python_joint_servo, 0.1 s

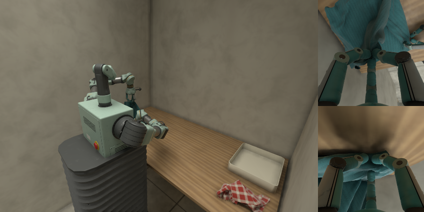R joints 61 -16 -82 72 -138 72 93, 400 321 834, 0 57 -82, -87 40 28, 23, tips 0 -15 145, 9 5 144, -29 17 146. L joints 116 65 -104 100 -129 117 -92, 487 443 1061, 15 15 -98, 9 -99 -14, 2, tips 0 11 144, 8 -4 142, -7 -3 142. Torso joints 354. Base. Camera -289 -699 1531, 66 66 -36, 71 -71 2
right.servo_j([1.071, -0.278, -1.426, 1.254, -2.401, 1.262, 1.617])
right.gripper.move(0.023)
right.move_thumb(0.000, -0.015, 0.145)
right.move_index(0.009, 0.005, 0.144)
right.move_middle(-0.029, 0.017, 0.146)
left.servo_j([2.027, 1.136, -1.823, 1.745, -2.253, 2.039, -1.597])
left.gripper.move(0.002)
left.move_thumb(0.000, 0.011, 0.144)
left.move_index(0.008, -0.004, 0.142)
left.move_middle(-0.007, -0.003, 0.142)
torso.move(0.354)
base.move(0.000, 0.000, 0.000)

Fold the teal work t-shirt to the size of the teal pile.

right.servo_j([1.070, -0.292, -1.437, 1.226, -2.400, 1.268, 1.611])
right.gripper.move(0.000)
right.move_thumb(0.000, -0.003, 0.139)
right.move_index(-0.005, -0.003, 0.135)
right.move_middle(-0.010, 0.005, 0.138)
left.servo_j([2.027, 1.137, -1.823, 1.742, -2.252, 2.037, -1.600])
left.gripper.move(0.015)
left.move_thumb(0.000, -0.009, 0.131)
left.move_index(-0.016, 0.009, 0.123)
left.move_middle(0.017, 0.010, 0.123)
